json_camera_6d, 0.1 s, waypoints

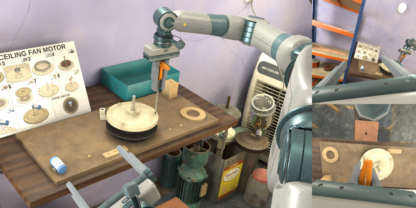R 8 -65 1571, -9 87 48, -82 21 -53, 23. L -134 150 969, -54 -39 75, 78 -56 28, 128. Base. Camera 920, 10 -87 -48
{"right": {"position": [0.008, -0.065, 1.571], "rotation": [0.564, 0.445, -0.696, -0.821, 0.206, -0.533], "gripper": 0.023}, "left": {"position": [-0.134, 0.150, 0.969], "rotation": [-0.309, -0.734, -0.605, 0.782, -0.558, 0.278], "gripper": 0.128}, "base": [0.000, 0.000, 0.000]}

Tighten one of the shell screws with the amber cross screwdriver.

{"right": {"position": [0.007, -0.059, 1.573], "rotation": [-0.225, 0.453, -0.862, -0.970, -0.189, 0.154], "gripper": 0.010}, "left": {"position": [-0.135, 0.150, 0.969], "rotation": [-0.308, -0.734, -0.605, 0.782, -0.558, 0.277], "gripper": 0.128}, "base": [0.000, 0.000, 0.000]}
